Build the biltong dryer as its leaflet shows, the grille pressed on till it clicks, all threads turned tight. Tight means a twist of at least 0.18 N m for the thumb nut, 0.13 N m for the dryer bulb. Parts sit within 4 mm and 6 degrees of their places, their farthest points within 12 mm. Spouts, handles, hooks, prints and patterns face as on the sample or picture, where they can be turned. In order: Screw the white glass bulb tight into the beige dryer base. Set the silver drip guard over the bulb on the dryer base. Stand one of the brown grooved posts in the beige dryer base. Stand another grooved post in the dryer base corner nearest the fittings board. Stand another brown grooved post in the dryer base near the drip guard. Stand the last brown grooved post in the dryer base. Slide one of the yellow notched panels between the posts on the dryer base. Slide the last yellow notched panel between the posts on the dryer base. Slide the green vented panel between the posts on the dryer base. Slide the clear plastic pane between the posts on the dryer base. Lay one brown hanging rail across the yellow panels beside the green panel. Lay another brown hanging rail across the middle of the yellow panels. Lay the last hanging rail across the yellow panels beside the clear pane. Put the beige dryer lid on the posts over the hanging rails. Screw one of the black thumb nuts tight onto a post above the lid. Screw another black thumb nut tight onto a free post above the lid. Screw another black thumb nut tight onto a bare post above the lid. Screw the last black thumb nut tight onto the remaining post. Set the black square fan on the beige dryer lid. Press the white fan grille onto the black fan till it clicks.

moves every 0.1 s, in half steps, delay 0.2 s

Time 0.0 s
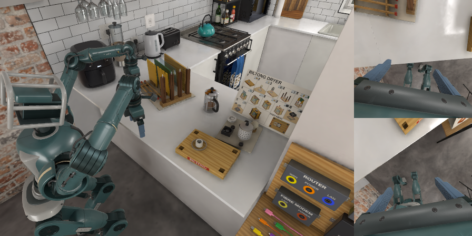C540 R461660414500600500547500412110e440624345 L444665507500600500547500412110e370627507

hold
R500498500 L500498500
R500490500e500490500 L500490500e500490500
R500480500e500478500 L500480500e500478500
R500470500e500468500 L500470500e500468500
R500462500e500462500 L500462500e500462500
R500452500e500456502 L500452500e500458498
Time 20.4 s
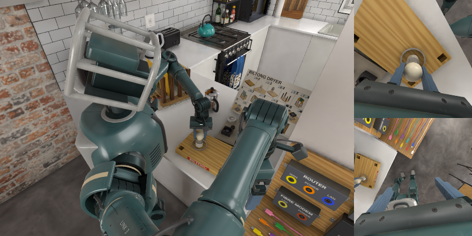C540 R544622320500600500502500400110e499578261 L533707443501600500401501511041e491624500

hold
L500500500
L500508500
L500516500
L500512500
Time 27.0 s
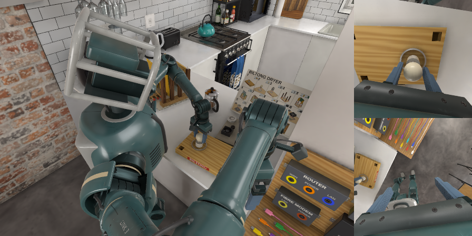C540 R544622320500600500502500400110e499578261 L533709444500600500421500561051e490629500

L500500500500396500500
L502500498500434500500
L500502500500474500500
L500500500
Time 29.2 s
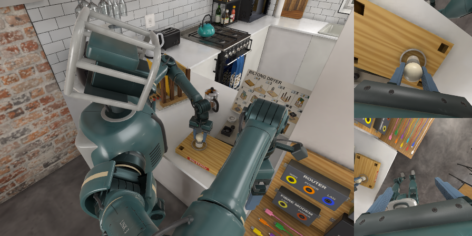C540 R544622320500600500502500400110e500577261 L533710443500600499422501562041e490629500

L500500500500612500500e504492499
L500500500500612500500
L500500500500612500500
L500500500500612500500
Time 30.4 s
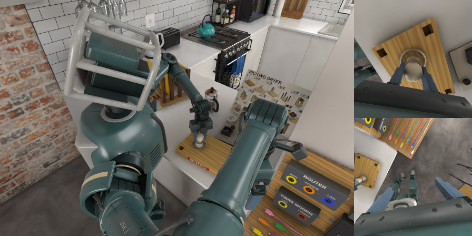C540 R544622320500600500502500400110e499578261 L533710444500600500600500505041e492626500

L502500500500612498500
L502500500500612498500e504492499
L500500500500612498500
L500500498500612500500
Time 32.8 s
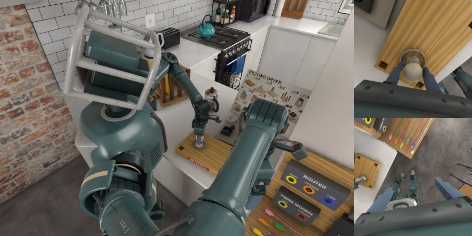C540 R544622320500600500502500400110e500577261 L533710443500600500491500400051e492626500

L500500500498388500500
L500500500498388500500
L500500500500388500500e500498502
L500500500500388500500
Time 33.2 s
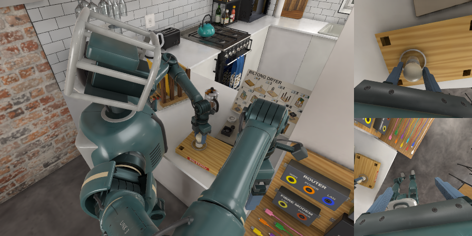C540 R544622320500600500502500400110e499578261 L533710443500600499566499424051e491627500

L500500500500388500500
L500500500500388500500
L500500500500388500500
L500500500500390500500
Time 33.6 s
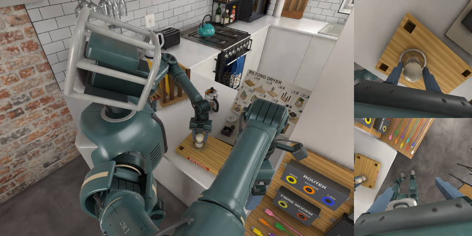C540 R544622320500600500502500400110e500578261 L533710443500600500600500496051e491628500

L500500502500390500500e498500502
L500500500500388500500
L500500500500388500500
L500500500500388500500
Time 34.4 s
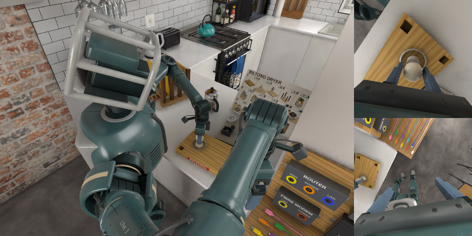C540 R544622320500600500502500400110e500578261 L533710443500600500511500599051e490630500

L500500500500388500500e498502502
L498500500500388500500
L500500500500388500500
L500500500500388500500e498502502
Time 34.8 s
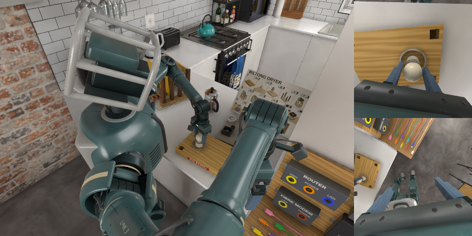C540 R544622320500600500502500400110e499578261 L533710444500600500428500570051e490630500

L500500500498388500500
L500500498498396500500
L500502500500434500500
L500500500500474500500
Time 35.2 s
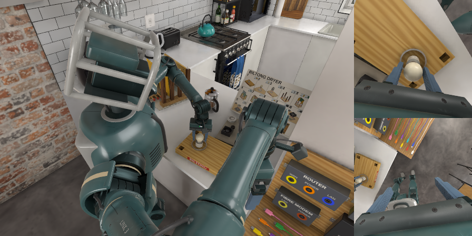C540 R544622320500600500502500400110e500578261 L533710443501600499400501498051e489631500

hold
L500500500500500500497
L500500500
L500500500500500500497
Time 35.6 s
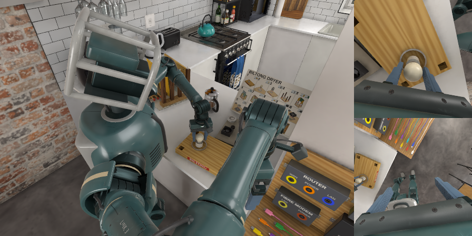C540 R544622320500600500502500400110e500578261 L533710444501600500401501486048e489632500

hold
L500500500500500500497
hold
L500500500500500500497
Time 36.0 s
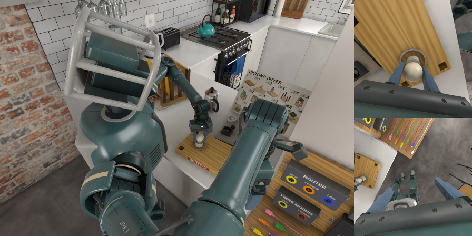C540 R544622320500600500502500400110e500578261 L533710444501600500401501486042e489632500

hold
L500500500500508500497
L500500500500546500500
L500500500500586500497e504492499
L500500500500608500500
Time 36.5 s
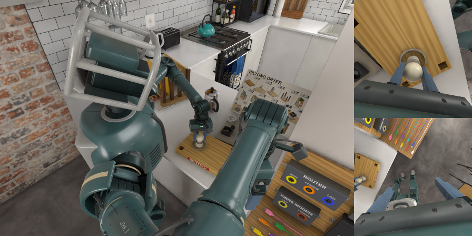C540 R544622320500600500502500400110e500578261 L533710444501600500400501499041e489632500

L500500500502610500500
L500500500502612500500
L500500500500612500500e504492499
L500500500500612500500
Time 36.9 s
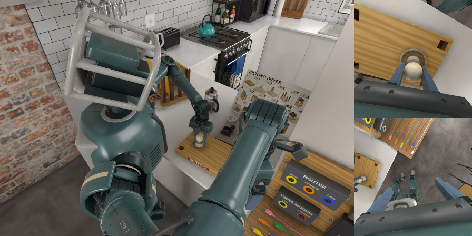C540 R544622320500600500502500400110e500578261 L533710444501600500429501570041e490631500

L500500500500612500500
L500500500500612500500
L500500500500612500500
L500500500502612498500e504490501
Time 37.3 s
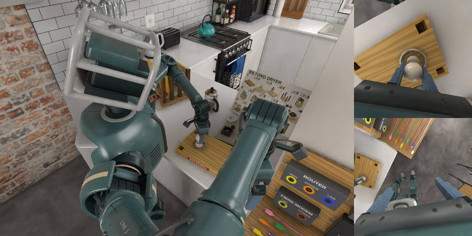C540 R544622320500600500502500400110e500578261 L533710443500600499501501600041e490630500

L500500502500612498500
L500500502500612500500
L500500502502612500500
L500500500502612500500
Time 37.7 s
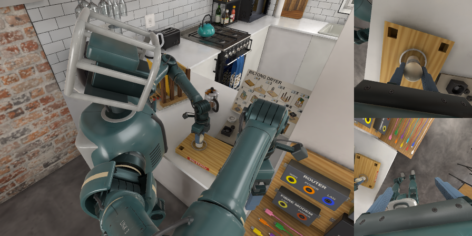C540 R544622320500600500502500400110e499578261 L533711443501600499573500568041e491628500

L500500500500612500500e507492497
L502500500500610498500
L502500500500612498500
L502500500500612500500
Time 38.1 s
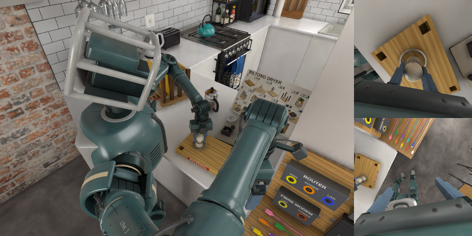C540 R544622320500600500502500400110e500577261 L533711443500600500600500494041e491627500

L502500500500612500500
L502500500500612498500e504492499
L502500500500612498500
L502500500500612498500
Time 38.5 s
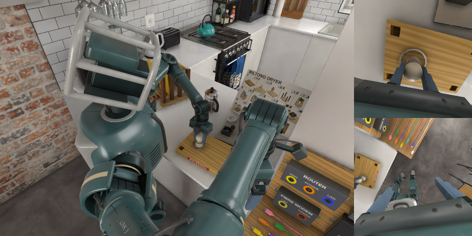C540 R544622320500600500502500400110e500578261 L533711443500600500565500424041e492627500

L502500500500612500500
L502500500500612500500e506494499
L502500500500612498500
L502500498500612498500
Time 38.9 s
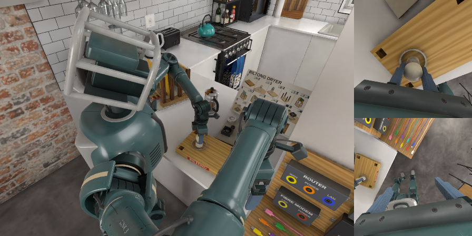C540 R544622320500600500502500400110e500578261 L533711444500600500490500401041e492626499

L502500498500606500500
L502500498500568500500e504494501
hold
hold
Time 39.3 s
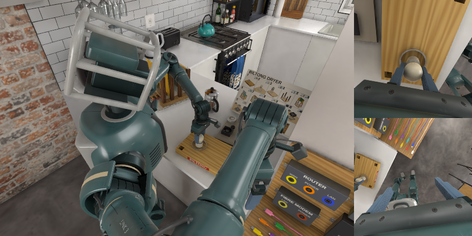C540 R544622320500600500502500400110e500577261 L533711444500600500429500429041e493625499

hold
L500500498500500500510
hold
hold
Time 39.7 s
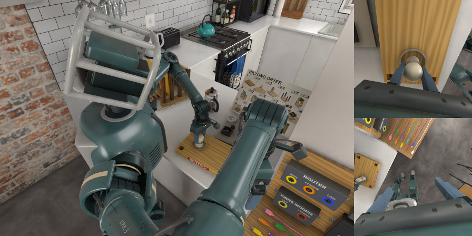C540 R544622320500600500502500400110e500577261 L533711444500600500428500431041e493625499

L500500500
L500500502500492500500
L500500502500456500500
L500500500500418500500
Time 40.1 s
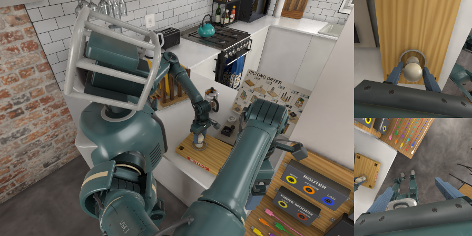C540 R544622320500600500502500400110e500577261 L533711443500600500428500431051e493625499

L500500500500398500500e500502502
L500500500500392500500
L500500500500392500500
L500500500500392500500
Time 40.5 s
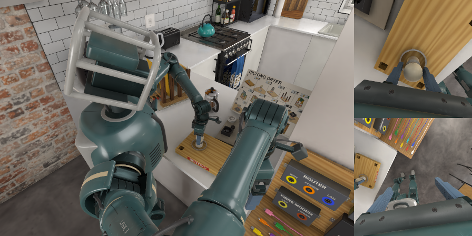C540 R544622320500600500502500400110e500578261 L534711444500600500487500401051e492626499

L500500500500394500500
L500500500498394500500e500498500
L500500500498392500500
L500500500500392500500
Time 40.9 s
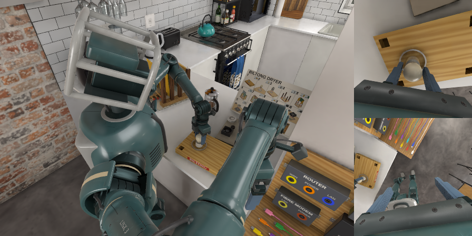C540 R544622320500600500502500400110e500578261 L533711443500600500552500415051e492627500

L498502500500394500500
L500500500500394500500
L500500500500392500500
L500500500500392500500
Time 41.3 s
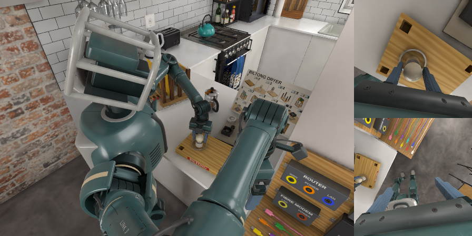C540 R544622320500600500502500400110e500578261 L533711443500600500599500485051e491628500

L500500500500392500500e500502500
L500500502500394500500
L500500500500394500500
L500500500500392500500
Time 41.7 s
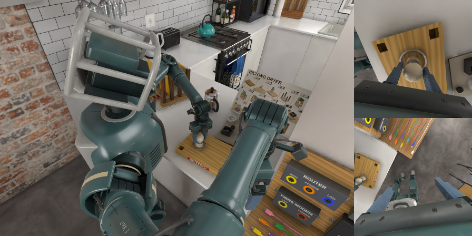C540 R544622320500600500502500400110e500578261 L533711444500600500586500550051e491629500

L500500500500392500500e498502502
L500500500500392500500
L500500500500394500500
L500500500500394500500e498502502
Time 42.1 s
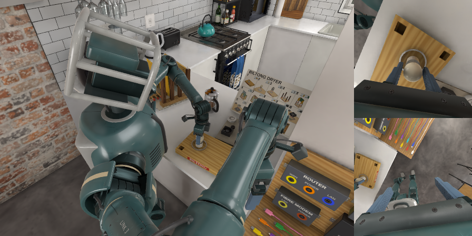C540 R544622320500600500502500400110e499578261 L533711444500600500517500599051e491630500

L500500500500392500500
L500500500500392500500
L500500500500394500500
L500500500500400500500e500500500
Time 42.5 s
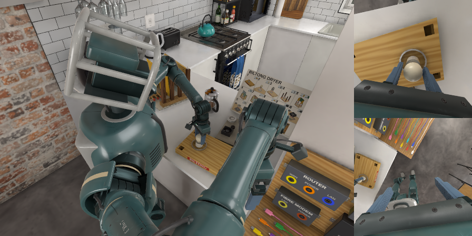C540 R544622320500600500502500400110e500578261 L533711443500600500443500582051e490631500

L500500500500436500500
L500500500500476500500
L500500500500496500500
L500500500500500500497
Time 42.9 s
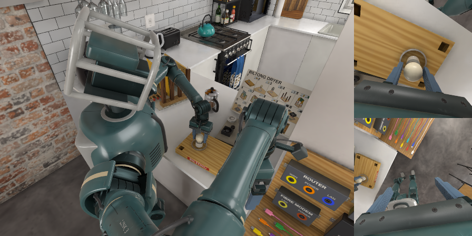C540 R544622320500600500502500400110e500577261 L533711444500600500412500547051e490631500

hold
L498500500500500500497
hold
L500500500500500500497
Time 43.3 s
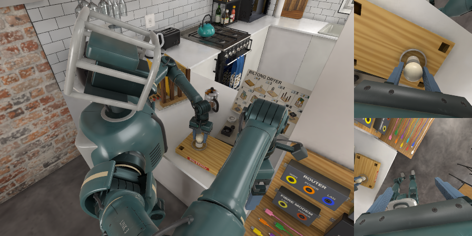C540 R544622320500600500502500400110e500577261 L533711444500600500412500547045e490631500

hold
L500500500500500500497
hold
L500500500500500500497
hold
L500500500500500500497
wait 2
L500500500500544500496
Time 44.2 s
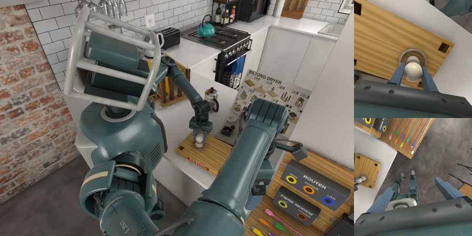C540 R544622320500600500502500400110e500577261 L533711443500600500412500547041e490631500

L500500500500586500509
L500500500500606500500
L500500500500606500500e502494500
L500500500500606500500
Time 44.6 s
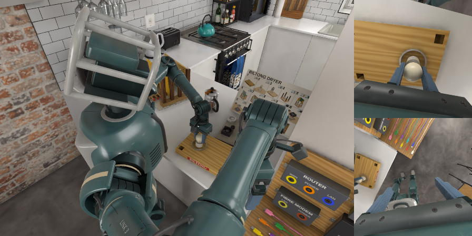C540 R544622320500600500502500400110e500577261 L533711443500600500436500577041e490631500

L500500500500606500500
L500500500500606498500e500492502
L500500500500608498500
L500500500500608500500
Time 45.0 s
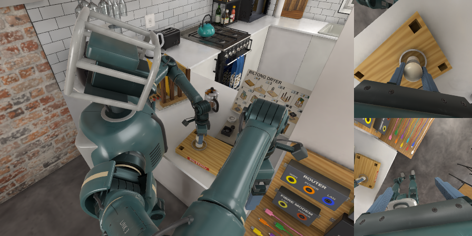C540 R544622320500600500502500400110e500578261 L533711443500600500517500599041e490630500

L500500500502608500500
L500500500502606500500e504492501
L500500500500606500500
L500500500500606500500
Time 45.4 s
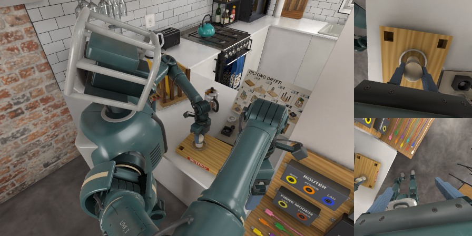C540 R544622320500600500502500400110e499578261 L533711443500600500581500559041e491629500

L500500500500606500500
L502500500500608500500e504494499
L502500500500608500500
L502500500500608500500
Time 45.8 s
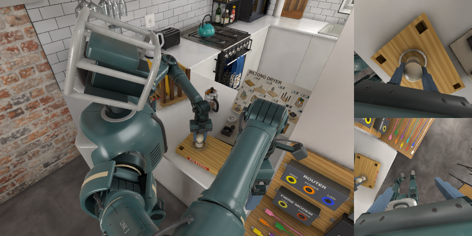C540 R544622320500600500502500400110e500577261 L533711443500600500599500486041e491628500

L500500500500602498500
L500502500500564498500e504492499
L500502500500526500500
hold
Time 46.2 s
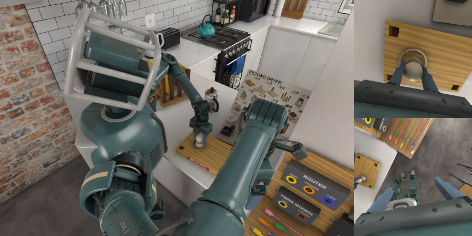C540 R544622320500600500502500400110e500578261 L533711444501600500571499429042e492627500

hold
L500500500500516500506
L500500500500530500500
L500500500500524500500
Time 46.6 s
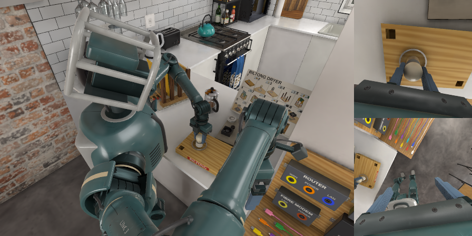C540 R544622320500600500502500400110e500578261 L533711444500600500568499427041e492626500

hold
hold
L500500500500502500506
hold
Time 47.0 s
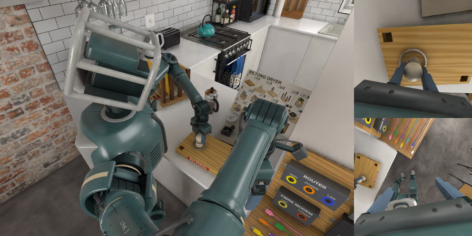C540 R544622320500600500502500400110e500578261 L533711444500600500559499419040e492626500

hold
L500500500500502500525
hold
hold
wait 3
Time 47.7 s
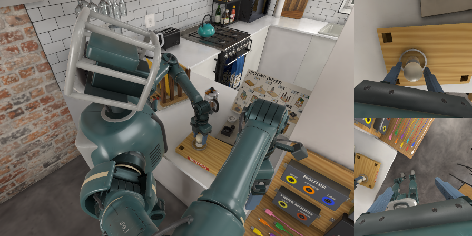C540 R544622320500600500502500400110e500578261 L533711444500600500558499419065e492626500

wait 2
L500470500
L502442500500500500496
L510430502
L523436506500500500496
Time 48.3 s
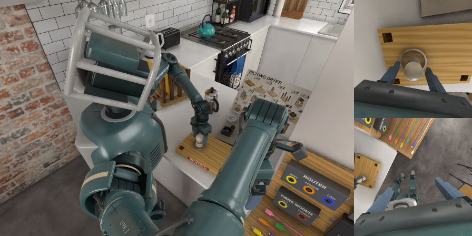C540 R544622320500600500502500400110e500578261 L533709444500600500558499419065e491626500

L556458516500500500496
L588482528500500500496
L608496534502500502496
L610498534502500500496e560486470
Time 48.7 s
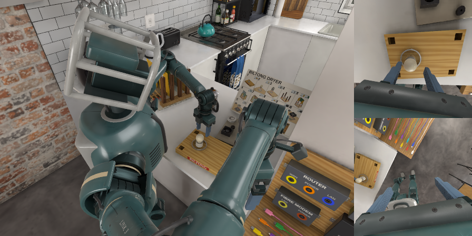C540 R544622320500600500502500400110e500578261 L542696446501600499558499419055e493622499

L608498534500500500496
L610494534500498500496
L610496534500498500496
L608498534500500498496
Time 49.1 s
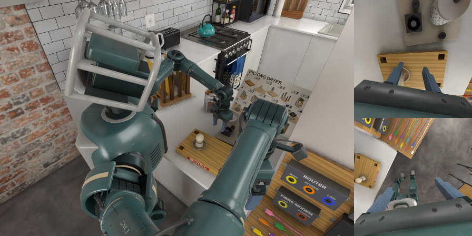C540 R544622320500600500502500400110e499578261 L565696453500600500558500419047e506621492

L608498534500500498496
L606496533502500498496
L596498530502500500495
L583498525
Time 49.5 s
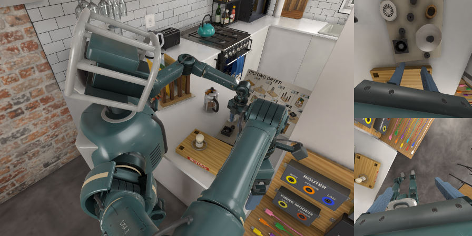C540 R544622320500600500502500400110e499578261 L587695460499600499559500419039e519623481

L548500515
L517500507
hold
hold
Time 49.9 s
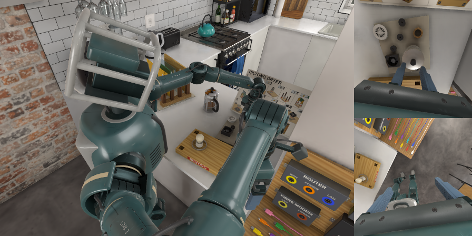C540 R544622320500600500502500400110e499578261 L601695464499600500559500419036e528626471

L498520500500498498500
L498536500
L498544500
L500536500
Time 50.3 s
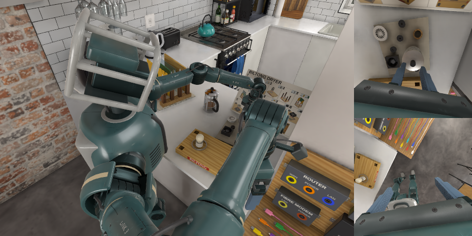C540 R544622320500600500502500400110e499578261 L601697464500600500559500420036e527627471

L500522500
hold
hold
L500500500500500498493
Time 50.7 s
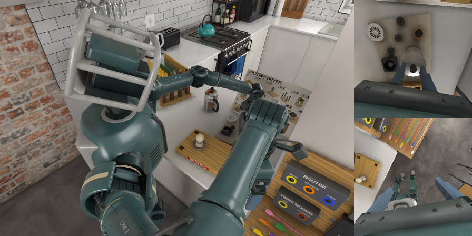C540 R544622320500600500502500400110e499578261 L601703464500600500559500420036e528630471

hold
hold
L500500500500500500493
hold
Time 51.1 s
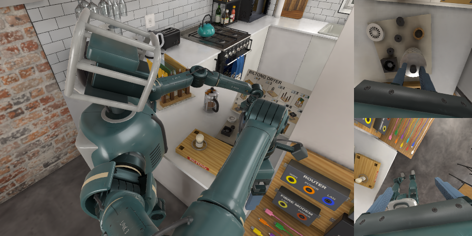C540 R544622320500600500502500400110e499578261 L601703465501600500559500420029e527630471

L500500500500500500493
hold
L500500500500500500493
hold
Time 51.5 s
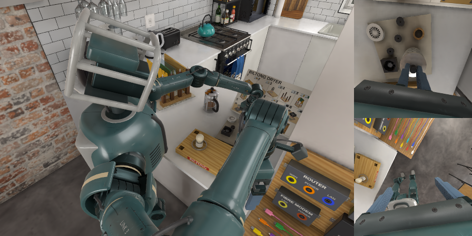C540 R544622320500600500502500400110e499578261 L601703465501600500559500420016e527630471

hold
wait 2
L489462496
Re500498500 L471426491e475448536
L442418483500498500500
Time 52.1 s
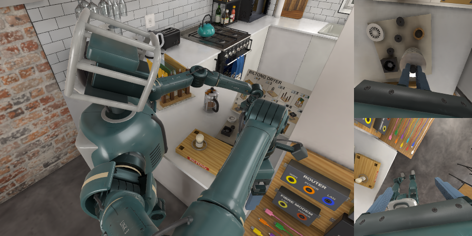C540 R544622320500600500502500400110e499578261 L601703464501600500559500420016e527628472

L415438475
L400450470500498502500
L400454470
L400454470500498502500
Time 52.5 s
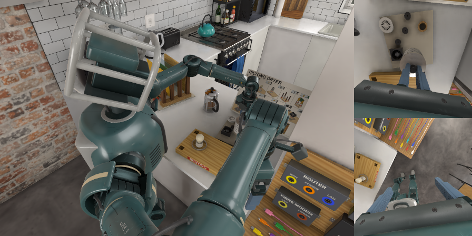C540 R544622320500600500502500400110e499578261 L587688460501600501560500420016e514618485

L400454468
L398454467500498502500
L398458469
L396470469500498502500e440494530
